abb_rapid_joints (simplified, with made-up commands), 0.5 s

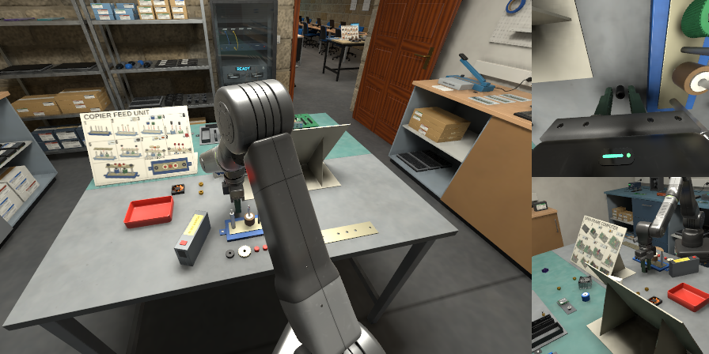R joints -63 46 77 0 57 -72, 368 464 19, 0 0 -100, -71 -70 0, 28. Torso joints 419. Base. Camera -96 49 624, 67 42 -61, 53 -85 0
MoveAbsJ [-63.2,46.4,76.6,-0.1,57.0,-71.5], v10, fine, tool0;
g_MoveTo 27.8;
Set_torso [419.1];
Set_base [0.0,0.0,0.0];

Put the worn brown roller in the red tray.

MoveAbsJ [-63.1,36.1,75.7,-0.1,68.2,-71.6], v300, fine, tool0;
g_MoveTo 48.3;
Set_base [0.0,0.1,0.0];
